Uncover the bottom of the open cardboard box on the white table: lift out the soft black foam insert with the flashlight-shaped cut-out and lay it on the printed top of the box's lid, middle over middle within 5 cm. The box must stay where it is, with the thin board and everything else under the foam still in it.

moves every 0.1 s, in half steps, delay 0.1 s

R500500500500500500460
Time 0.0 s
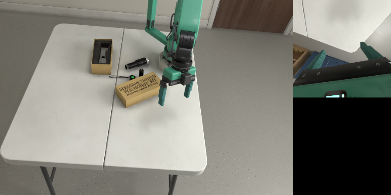C549 R538689413496596472583519552110

R478502504498502501460
R443506513497508503460
R407510524495512506460
R385514534494516508461
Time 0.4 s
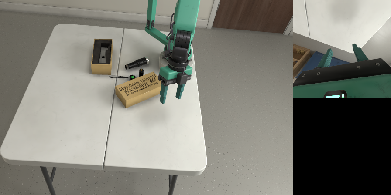C549 R533690414494596471584520550054

R374516546495516510500
R368516554493518511500
R369516564495518512500
R371516572495518512500
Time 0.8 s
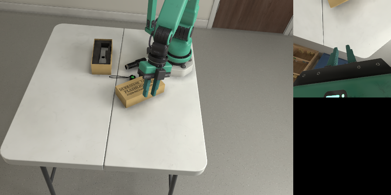C549 R512692421486594469587527541025

R375518579498518513500
R380518586498518513500
R386518595498520515500
R393520601500520515500
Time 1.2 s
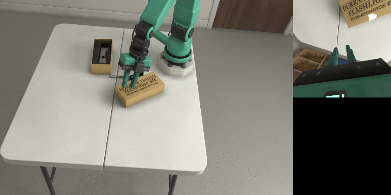C549 R493695433476592469589534531025

R399520608500520515500
R405520614503520516500
R411522621503520516500
R418522625505520515500
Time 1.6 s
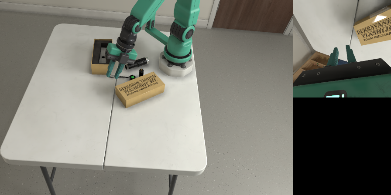C549 R476699451465590472589541521025

R426524629507520515500
R433524633507520515500
R443526638508520514500
R452528640510520514500
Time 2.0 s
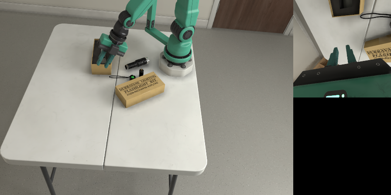C549 R464703471455587480587548512025

R463528634510520512500
R472526621510518512500
R481520591507514508500
R489512555
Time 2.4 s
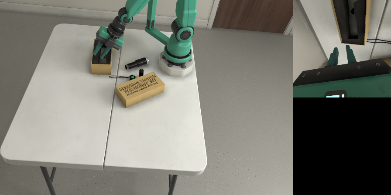C549 R458707492447584489584553505025

hold
hold
hold
hold
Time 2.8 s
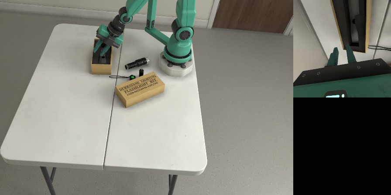C549 R458708496446584492584554504025

hold
R501502502
R500518506500500500500
R501538510
R498552509502502499500
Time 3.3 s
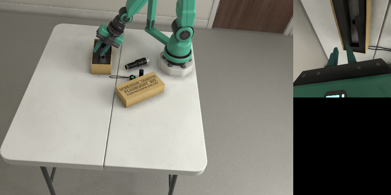C549 R458709497446584492584555504025

R496554507
R493548504
R492540500
R491530498
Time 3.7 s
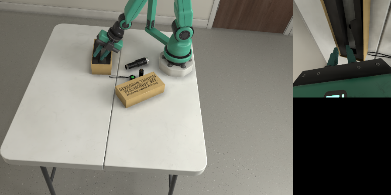C549 R457717498446584493584554503025

R493522498
R496514499
hold
hold
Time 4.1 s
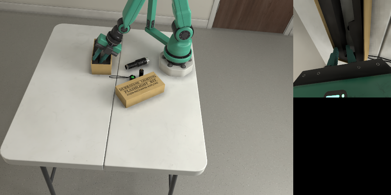C549 R456722498446584493584554503025

R500502500500500500500
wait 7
R500500500500500500482
hold
hold
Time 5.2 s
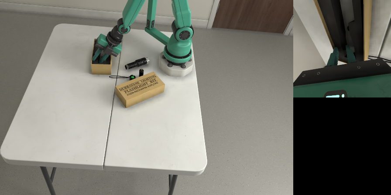C549 R456722498446584493584555503022

hold
hold
R498502501500500500497
hold
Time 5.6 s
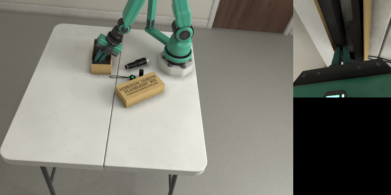C549 R456722498446584493584555503007

hold
hold
hold
hold
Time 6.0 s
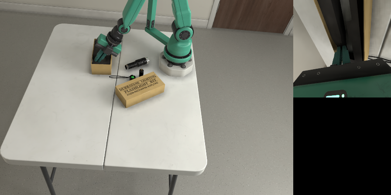C549 R456722498446584493584555503004

hold
hold
hold
hold
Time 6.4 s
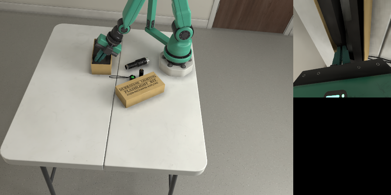C549 R456722498446584493584555503004

hold
hold
hold
hold
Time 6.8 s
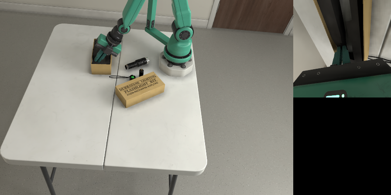C549 R456722498446584493584555503004

hold
hold
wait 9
R500488500
R500486500
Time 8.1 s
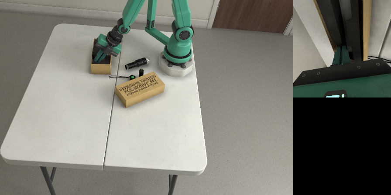C549 R456722498446584493584555503004

hold
hold
hold
R500500500
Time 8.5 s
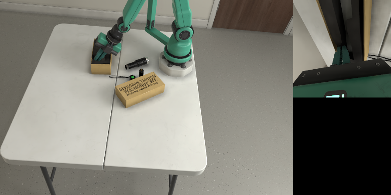C549 R456720498446584493584555503004

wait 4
R500492500
R499480498
R499460498
R501440498
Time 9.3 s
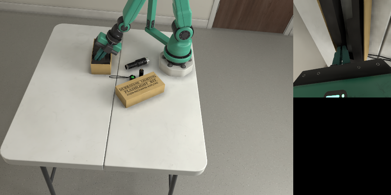C549 R456719498446584493584555503004

R504416499501498502500
R506400498501496504500
R508394498502496506500
R508402498501496504500
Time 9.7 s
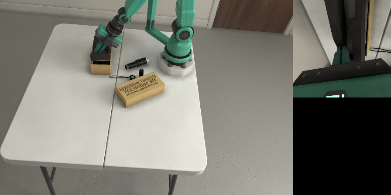C549 R456707498445583492583555504004

R506432498
R502466499501498502500
hold
hold
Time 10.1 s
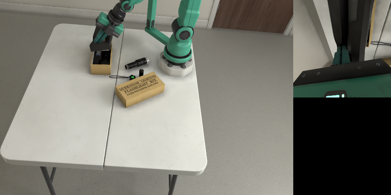C549 R457694497443582492582557506004

R501500502
hold
R495498489
R484496469496498499500
R476496447493496498500
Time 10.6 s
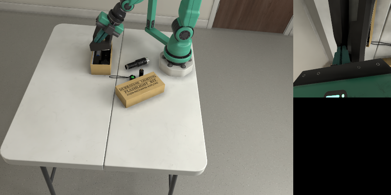C549 R457694497443582492582557506004

R470494428491494498500
R467494410489492497500
R466494395489492497500
R467496383487492498500
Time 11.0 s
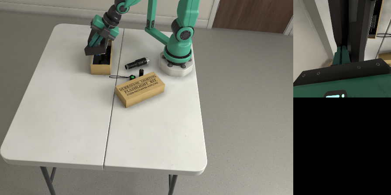C549 R452693487444582487582557506004

R473498375486490496500
R479500368486490496500
R485504367488490495500
R489512367488492495500
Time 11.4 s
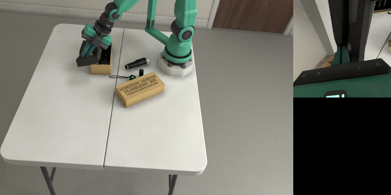C549 R447692467447582478583555506004

R494522368488492495500
R496542382489492497500
R497568405491494498500
R496586432494496500500
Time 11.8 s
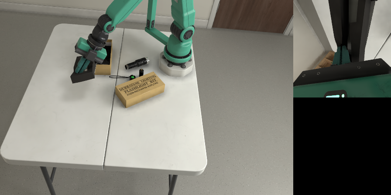C549 R445696446451582470584553507004

R497594455
R498590471498498501500
R499582482
R498570488
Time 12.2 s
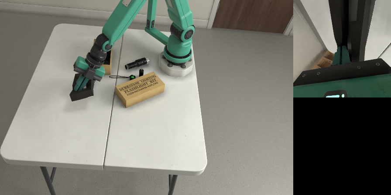C549 R444710436452581467585553507004

R499560490498500501500
R500550492
R500544494
R501538496500500500504
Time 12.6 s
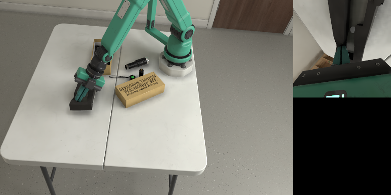C549 R444721434452581466584553507003

R501532498
R501524498
hold
hold
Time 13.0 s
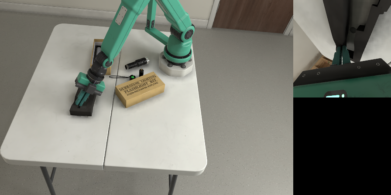C549 R444727434452581466584553507005

hold
hold
hold
hold
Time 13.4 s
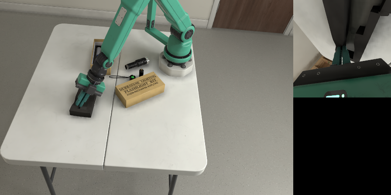C549 R444728434452581466584553507005

hold
hold
hold
hold
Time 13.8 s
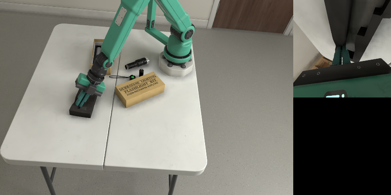C549 R444728434452581466584553507005

hold
hold
R500492500
R500482500
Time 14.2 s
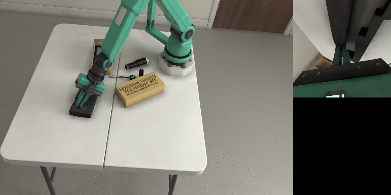C549 R444728434452581466584553507005

R500470500
R500464500
R499462498
R499466498
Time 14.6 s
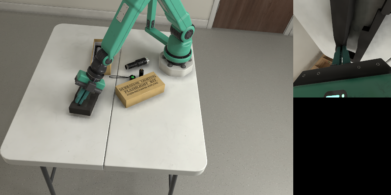C549 R444723434452581466584553507005

R500476500
R500488500
hold
hold
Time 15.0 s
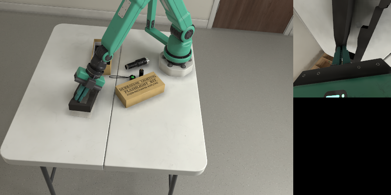C549 R444719434452581466584553507005

R502478499500498500500
R506454500502496501500
R518430499505490503500
R531424499509484503500
R548424498514474506500
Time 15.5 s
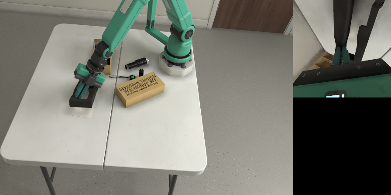C549 R445713434452581466584554509005

R560430499519466507500
R569442500519460509500
R573456501520458511500
R574468503520456511500
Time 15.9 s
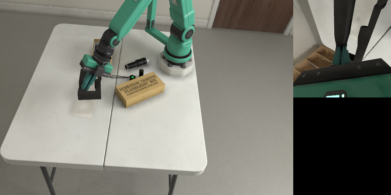C549 R454701433455582465578555529005

R574476503520456511500
R571480506520456511500
R571484508520456511500
R570486510521456508500
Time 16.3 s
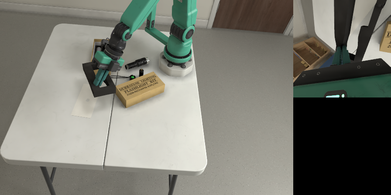C549 R466696434459583463564555554005

R570488510521456508500
R569490513519456509500
R569492515519456509500
R568492517519456509500
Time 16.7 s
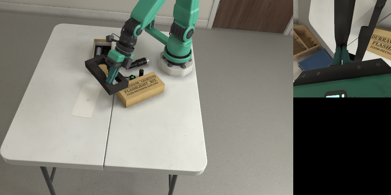C549 R478694436464586464544550574005

R568494517521456506500
R566496520521456506500
R565496520520456504500
R563498523520456504500
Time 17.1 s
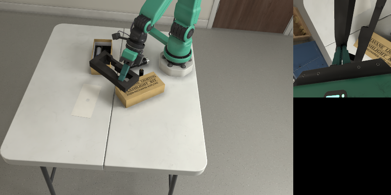C549 R489692440469588465520542588005

R561498523520456504500
R560500526520456504500
R559502528520456504500
R559502528520456502500
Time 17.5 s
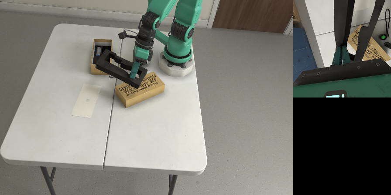C549 R500692444475591468495532595005

R557504531520456502500
R555504531519456501500
R553506532521456500500
R552508533521454500500
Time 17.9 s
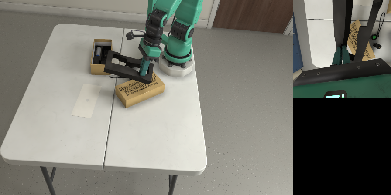C549 R509693449481594473469521593005

R552510534520454498500
R550512535520454498500
R548516536520456496500
R543526533521460494500
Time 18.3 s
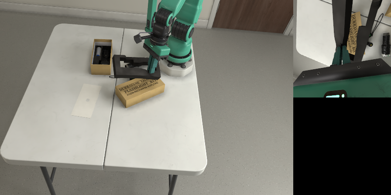C549 R518694455488597480445510583005

R536540531524464491500
R525552520524476489500
R514558511520488490500
R505556503516496491500
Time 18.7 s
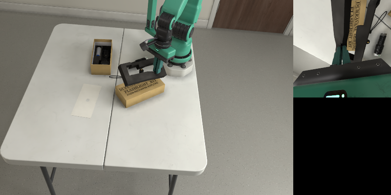C549 R524700460495600491429503570005

R501552502512500492500
R500544500511500495500
R500536500507500496500
R500524500
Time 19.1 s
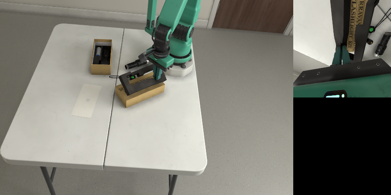C549 R525709461500600500428500569005

R500512500502500499500
hold
hold
hold
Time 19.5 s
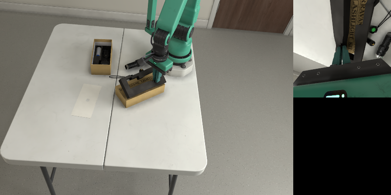C549 R525712461501600502428499569005

R500500500500500500521
hold
hold
hold
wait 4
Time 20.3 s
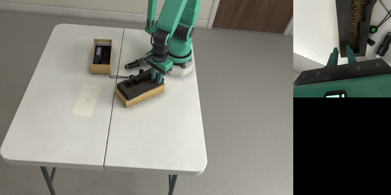C549 R525712461501600502428499569026

R500492500
R499482498496500501500
R496462495493500504500
R493440492487498506500
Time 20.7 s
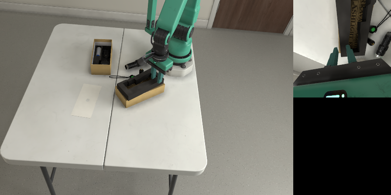C549 R525711461501600502428499569026

R480422483482494510500
R462412470477490515500
R437424456476482518500
R411446445479476521500
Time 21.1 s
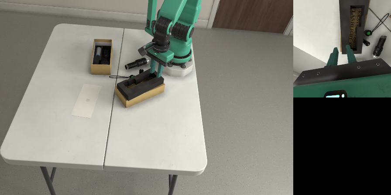C549 R522700458496600492426502567026

R391474443484472524500
R378492449490470524500
R372506457496470522500
R369514466501470518500
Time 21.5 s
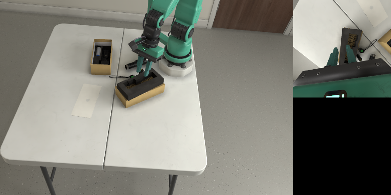C549 R506693448486597481417499555026

R370524476507472515500
R370530485512472511500
R371538495514474506500
R373542503517474501500
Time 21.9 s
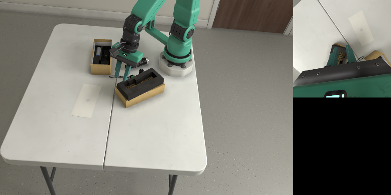C549 R485696443480596480409489540026

R380552509520476496500
R385562514520476492500
R398576516519478486500
R413592518518482482500
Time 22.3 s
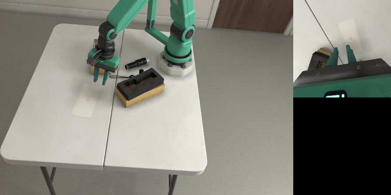C549 R464703444484598488404487524026

R436602515517488480500
R457604511515492481500
R477584507510496484500
R490552503
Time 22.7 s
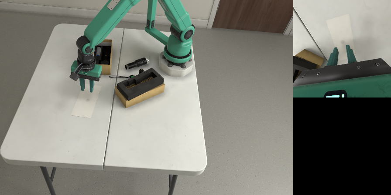C549 R452719446496600497401496515026

R496522501
hold
R500502500500500500500
hold
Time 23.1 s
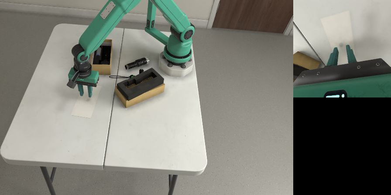C549 R450726446500600500401500514026

R500500500500500500540
R499504498500500500540
R499512498500500500540
R501520498500500500540
R501524498500500500531
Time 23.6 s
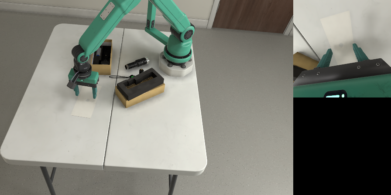C549 R450727446500600500401500514066

R502524499
R500524500
R500522500
R500520500
